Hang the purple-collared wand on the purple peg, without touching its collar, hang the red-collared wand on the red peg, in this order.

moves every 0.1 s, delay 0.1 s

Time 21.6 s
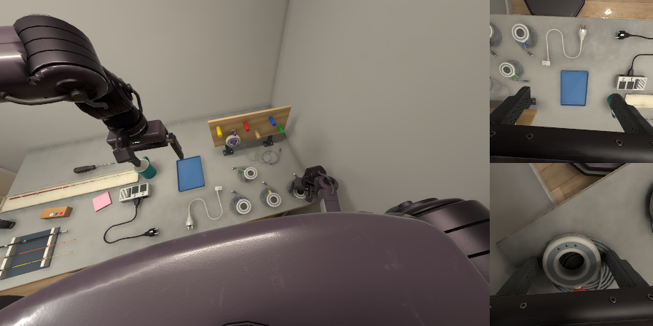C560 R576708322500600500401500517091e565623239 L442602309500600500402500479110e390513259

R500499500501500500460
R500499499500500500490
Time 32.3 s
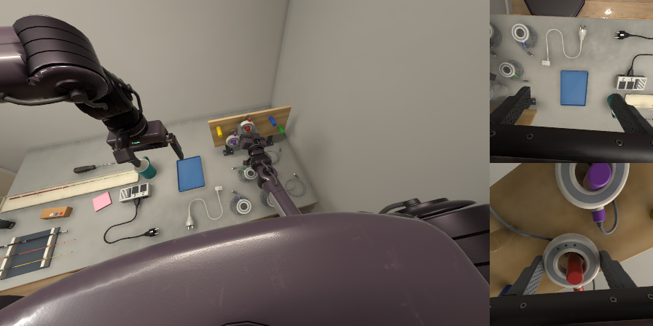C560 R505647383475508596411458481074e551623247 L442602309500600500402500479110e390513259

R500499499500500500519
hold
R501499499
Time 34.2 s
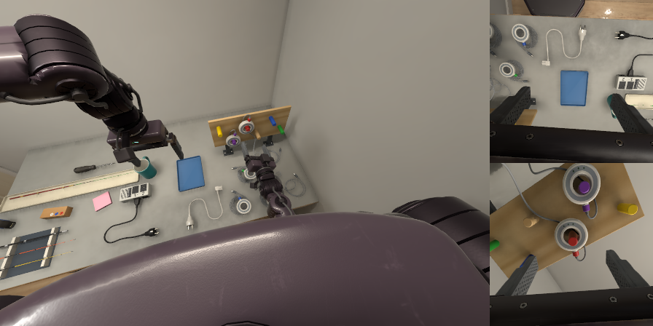C560 R513644354475509596411458481093e560618219 L442602309500600500402500479110e390513259

hold
hold
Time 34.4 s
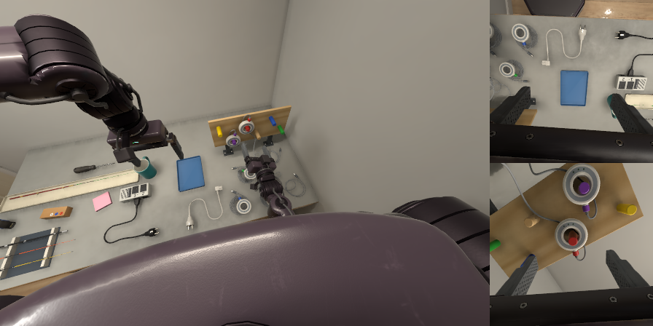C560 R513645353475509596411458481093e560618219 L442602309500600500402500479110e390513259

hold
hold
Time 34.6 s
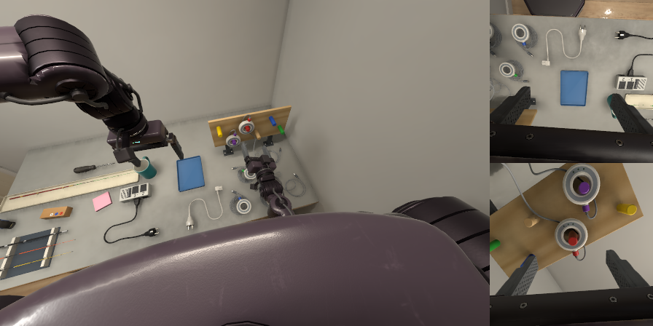C560 R513645353475509596411458481093e560618219 L442602309500600500402500479110e390513259

hold
hold
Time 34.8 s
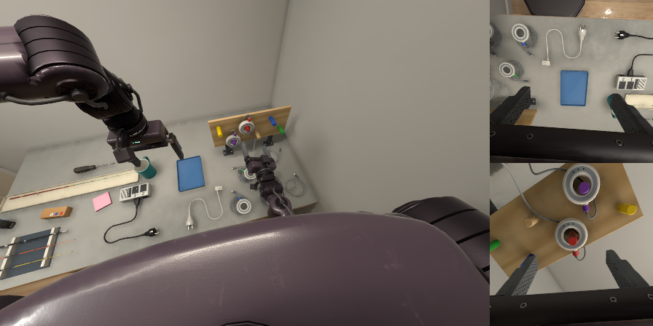C560 R513644353475509596411458481093e560618219 L442602309500600500402500479110e390513259

hold
hold
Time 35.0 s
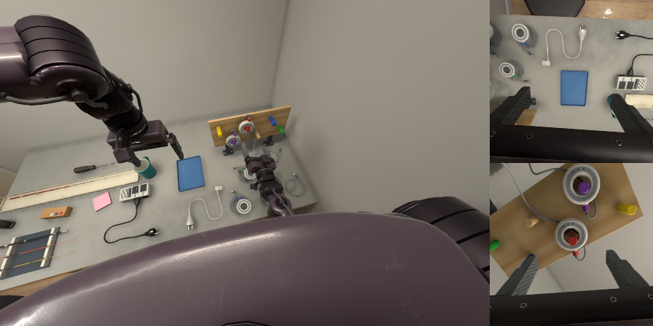C560 R513645353475509596411458481093e560618219 L442602309500600500402500479110e390513259

done
